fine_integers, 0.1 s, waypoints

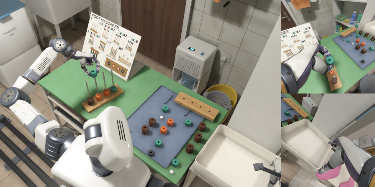R 354 -518 272, 0 0 -100, 100 0 0, 96, tips 15 -12 123, 21 106 124, 4 106 125, -13 107 122, -28 104 102. L 514 399 246, -19 -46 -87, -93 38 0, 29, tips 16 -24 124, 24 -68 125, 7 -68 125, -10 -42 56, -22 -42 51. Base. Camera -203 -269 1186, 57 31 -76, 48 -88 0
35440,-51795,27193,22210,22219,0,9600,1493,-1201,12307,2112,10563,12425,394,10632,12533,-1255,10666,12163,-2813,10435,10223,51442,39938,24633,14995,-22245,3974,2875,1554,-2390,12422,2357,-6775,12538,651,-6754,12518,-1007,-4218,5601,-2184,-4155,5131,0,0,0

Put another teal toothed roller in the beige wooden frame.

35434,-51792,27194,22206,22221,-1,9600,1492,-1200,12307,2112,10562,12425,393,10631,12533,-1256,10666,12164,-2814,10435,10224,51588,39904,23627,14997,-22239,3972,1449,1601,-3812,12115,2261,-6013,12369,610,-6064,12332,-1057,-4171,5630,-2132,-4113,5214,-2,-31,2
